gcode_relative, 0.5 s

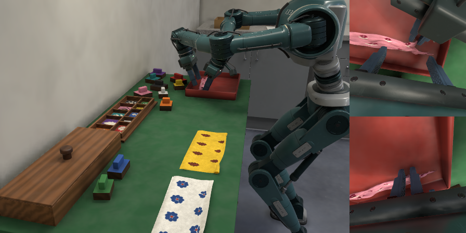R 434 82 21, 36 -7 -93, 19 98 0, 11. L 481 67 53, -38 -1 -92, -1 100 0, 84. Base. Camera 218 1477 490, 23 -89 -40, -97 -25 0

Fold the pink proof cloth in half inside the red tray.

T1 G91 G1 X1.1 Y0.2 Z-0.3 A0.1 B0.5 C0.0 S13.6
